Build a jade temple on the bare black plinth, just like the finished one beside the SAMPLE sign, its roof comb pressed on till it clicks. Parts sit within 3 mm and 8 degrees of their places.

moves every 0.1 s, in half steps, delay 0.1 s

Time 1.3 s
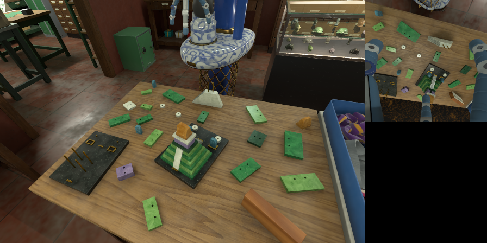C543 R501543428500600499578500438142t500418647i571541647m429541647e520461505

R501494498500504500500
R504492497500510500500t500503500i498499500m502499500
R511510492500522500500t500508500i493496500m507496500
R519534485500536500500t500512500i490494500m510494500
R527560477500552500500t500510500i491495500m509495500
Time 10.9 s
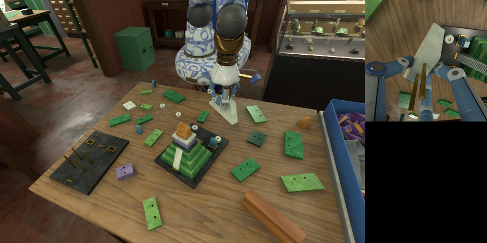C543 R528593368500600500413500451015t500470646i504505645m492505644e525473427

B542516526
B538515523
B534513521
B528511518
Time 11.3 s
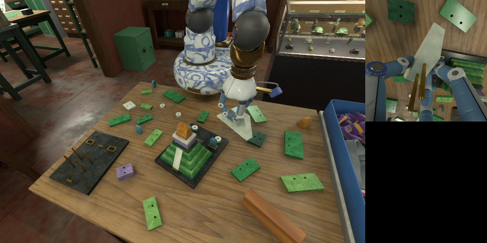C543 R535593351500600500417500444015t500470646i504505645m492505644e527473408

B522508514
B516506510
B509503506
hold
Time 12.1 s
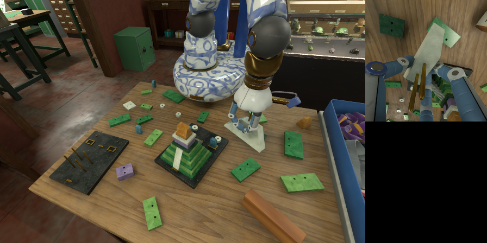C543 R540593340500600500420500440015t500470646i504505645m492505644e529473397

R495482496500502500500
R490484484500510500500
R481490471500516500500
R469498458501524498500
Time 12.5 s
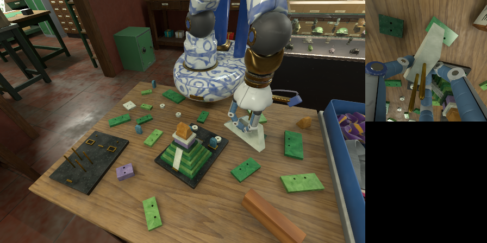C543 R539591339500600499418499443015t500470646i504505645m492505644e529473398

R464502447501530498500
R456506434498536499500
R453510428498540499500
R447514426498542499500
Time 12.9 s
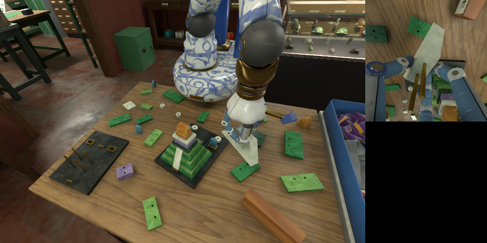C543 R531592328500600500408500461015t500470646i504505645m492505644e528478390

R446516423498542499500
R448518424498542499500
R448522424498542499500
R448526424498542499500
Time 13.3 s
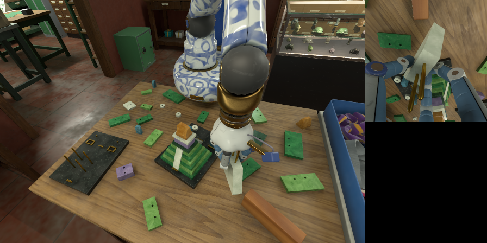C543 R520596312501600500400501491015t500470646i504505645m492505644e526487379

R451528427498540499500
R454530433498538499500
R458534440498534499500
R467536453498526499500
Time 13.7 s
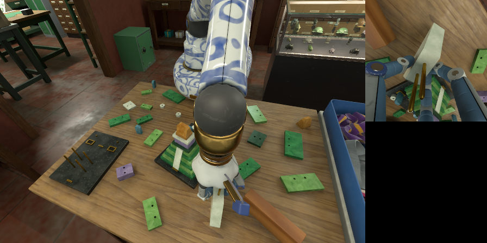C543 R510603296501600500402501520015t500470646i504505645m492505644e523501367

R476534466498520499500
R487526480498512499500
R494518490
R499508497
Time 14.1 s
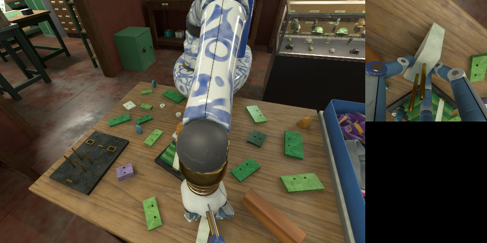C543 R505610288502600500406501535015t500470646i504505645m492505644e519513361

hold
R500496500498500499500
hold
hold
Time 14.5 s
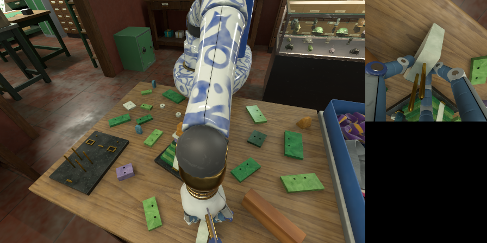C543 R504612288502600499406502535015t500470646i504505645m492505644e519514360

R501498503
R499502502
R500506500
R500506500
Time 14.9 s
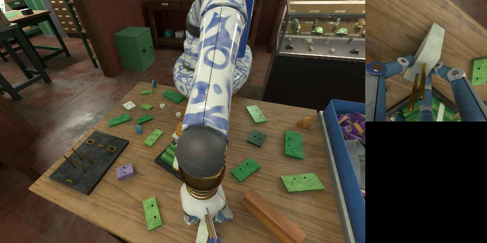C543 R504613288502600499406502535015t500470646i504505645m492505644e519514360

R500504500
R499504502498502499500
R499506502t500514495i489489491
R500496500500500500500
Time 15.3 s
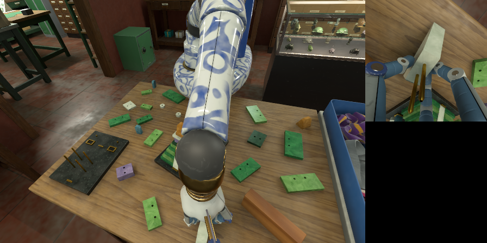C543 R504614288502600499407502536014t500470646i504505645m492505644e519515360

hold
hold
hold
hold
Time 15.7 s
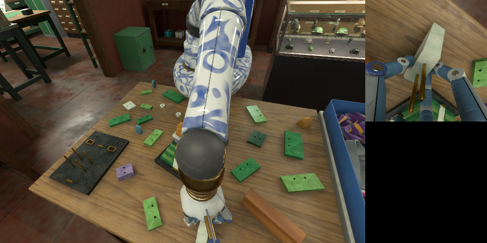C543 R504614288502600499407502536014t500470646i504505645m492505644e519515360

hold
R502500501t500510497i492492494m507495496
Rt500503499i498498498m502499499
Rt500499500i501500500m499500500
Rt500499500i501500500m499500500
Rt500498500i501500500m498500500
R500500500t500498500i502500500m498501500
Rt500494500i508503500m491504501
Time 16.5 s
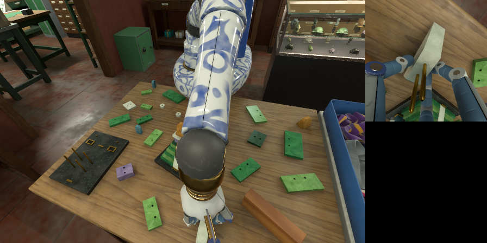C543 R504614288502600499407502536019t500468646i505507646m491507644e519515360

Rt500489500i522510500m479511501
Rt500486500i533515498m475513501
Rt500491500i524511500m483509501
Rt500497500i511505501m492504501
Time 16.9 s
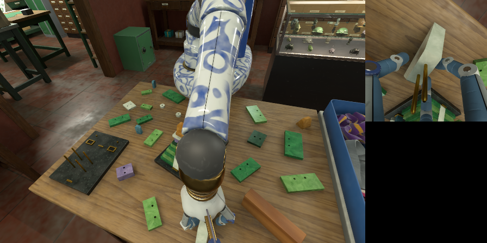C543 R505614288502600499407502536051t500458647i523515646m474516645e519515360

Rt500502500
Rt500504500i498499501m500500501
Rt500504500
Rt500505500
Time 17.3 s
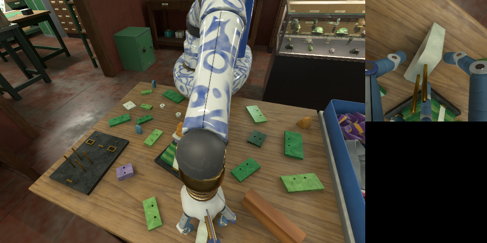C543 R504614288502600499407502536067t500456647i535520647m466520646e519515360

hold
hold
hold
R500496500
R500476500
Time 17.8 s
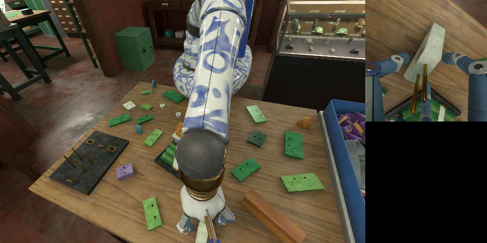C543 R504614288502600499407502536062t500461647i533519647m466520647e519515360

R502452501t500498500i503502500m497501500
R508422506t500492500i508505500m493504500
R518400513t500487500i512507500m488507500
R539394530t500488500i511506500m489507500
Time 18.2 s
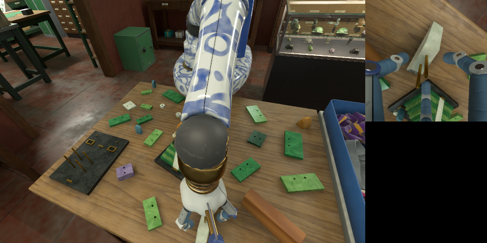C543 R505605288502600498407502536068t500458647i536521647m464521647e519510362

R561402545502500501500i507504500
R582428560
R595460570504502502500
R603488577
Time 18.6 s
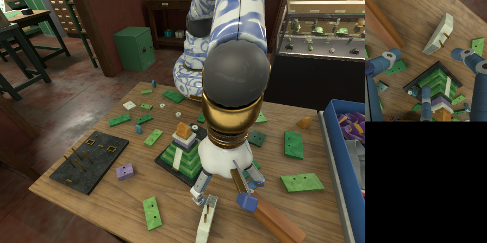C543 R517586297502600498407502536092t500446647i546527647m454527647e526494373

R606506580
R602520578502502501500
R601530576
R599540575
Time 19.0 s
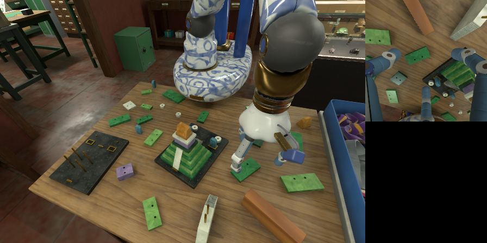C543 R538586313501600498407501537092t500446647i547527647m453527647e537484385

R599546575502500501500
R596550573
R594552572502502501500
R592558571
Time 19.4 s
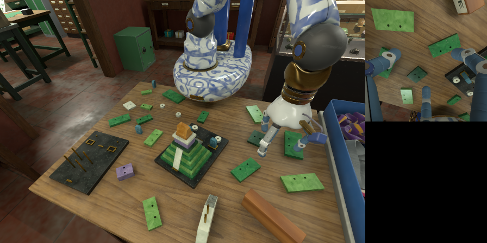C543 R559595328500600499407501538092t500446647i547527647m453527647e546483392

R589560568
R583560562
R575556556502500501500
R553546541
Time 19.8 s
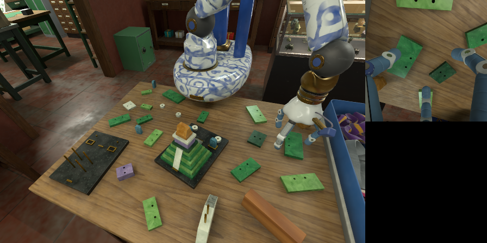C543 R578608342500600499408500539092t500446647i547527647m453527647e558487396

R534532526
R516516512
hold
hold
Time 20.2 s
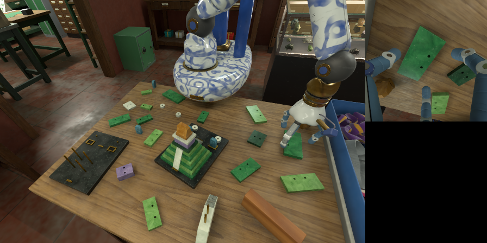C543 R586615349499600500408499539092t500446647i547527647m453527647e564492397

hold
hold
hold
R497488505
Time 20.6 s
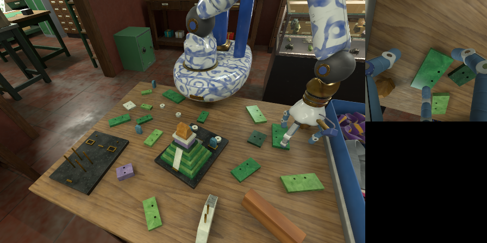C543 R586615349499600500408499539092t500446647i547527647m453527647e564492397

R490478515500498500500
R478484536500494500500
R468496553498492499500
R471510550500492500500
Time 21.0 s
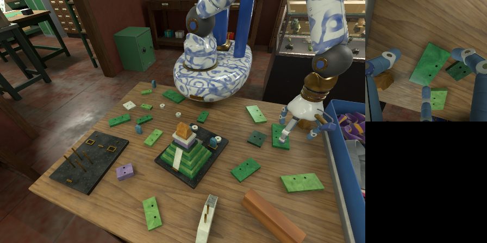C543 R584613353500600500407500537092t500446647i547527647m453527647e562488400

R479518534500494500500
R489516517
hold
hold
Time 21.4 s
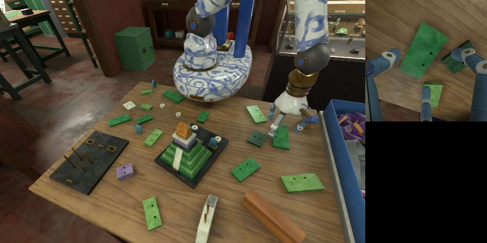C543 R580615360500600499406500533092t500446647i547527647m453527647e560485402

hold
R498514499503500499500
R498528499
R498534499
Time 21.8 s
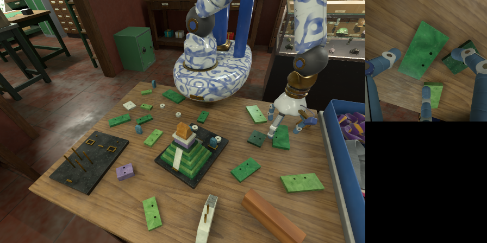C543 R579617360500600500406500533092t500446647i547527647m453527647e560486401

R499530502
R499516502
hold
R500500500
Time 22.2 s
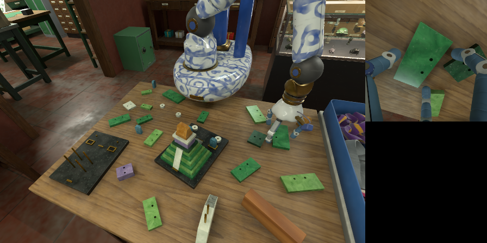C543 R579622360500600501406500533092t500446647i547527647m453527647e562490398

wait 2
R500502500
R500506500
R500508500
R500508500
R499506502
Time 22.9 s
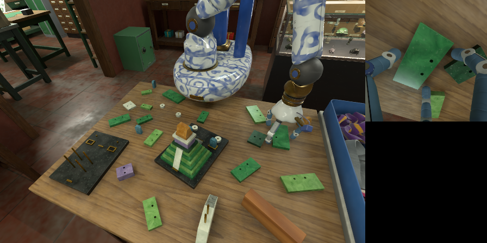C543 R579624360500600501406500533092t500446647i547527647m453527647e562491397

R499506502
R500508500499500502500
R500500500500500500500
hold
